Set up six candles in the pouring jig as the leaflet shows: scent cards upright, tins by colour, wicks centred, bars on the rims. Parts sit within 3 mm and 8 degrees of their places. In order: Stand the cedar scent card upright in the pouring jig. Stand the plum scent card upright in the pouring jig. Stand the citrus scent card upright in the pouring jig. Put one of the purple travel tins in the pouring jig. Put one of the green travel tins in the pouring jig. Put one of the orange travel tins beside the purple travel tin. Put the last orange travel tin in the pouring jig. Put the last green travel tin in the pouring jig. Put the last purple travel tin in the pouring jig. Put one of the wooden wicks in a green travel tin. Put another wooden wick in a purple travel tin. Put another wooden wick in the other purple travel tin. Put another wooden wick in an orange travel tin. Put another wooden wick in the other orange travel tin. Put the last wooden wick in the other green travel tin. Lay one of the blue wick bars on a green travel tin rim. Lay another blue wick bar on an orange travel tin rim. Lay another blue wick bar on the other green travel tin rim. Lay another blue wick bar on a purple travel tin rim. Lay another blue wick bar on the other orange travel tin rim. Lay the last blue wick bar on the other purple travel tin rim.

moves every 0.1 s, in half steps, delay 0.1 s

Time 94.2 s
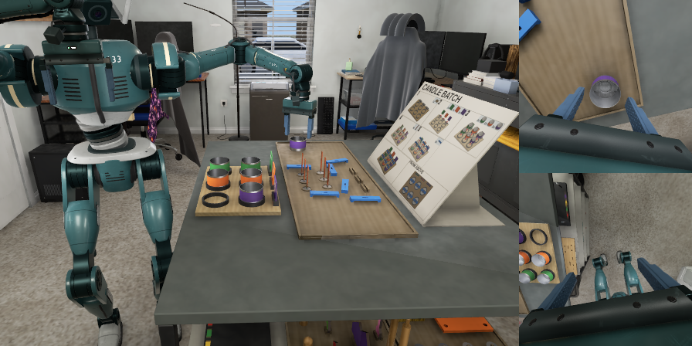C523 R401543454499600499405499470110e327500457 L536595564500600500411500546074e482526613

L501532502
L500520500
L500510500
hold
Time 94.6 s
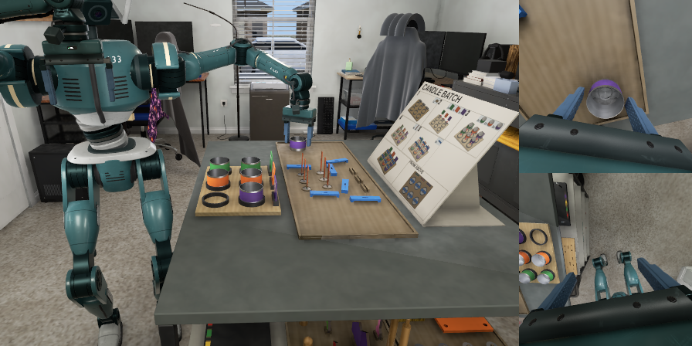C523 R401543454499600499405499470110e327500457 L536601564500600500411500545074e483526612

L500500500
L500498500500500500473
hold
L500500500
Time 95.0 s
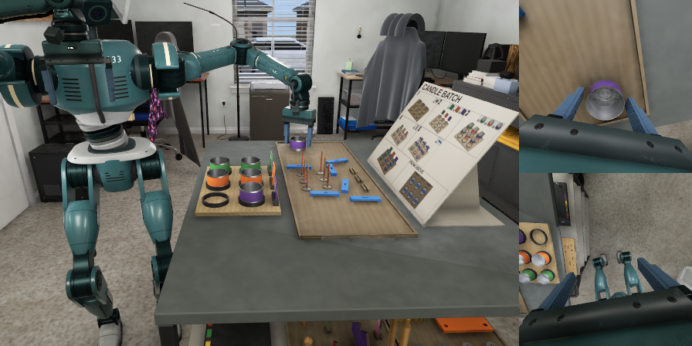C523 R401543454499600499405499470110e327500457 L536602564500600500411500545072e483526612

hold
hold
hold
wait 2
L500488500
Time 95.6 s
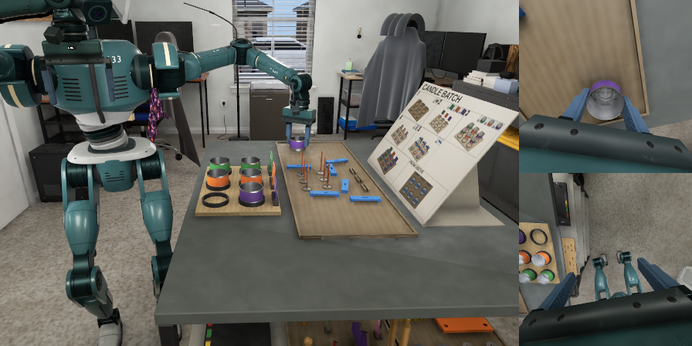C523 R401543454499600499405499470110e327500457 L536602564500600500411500545057e483526612

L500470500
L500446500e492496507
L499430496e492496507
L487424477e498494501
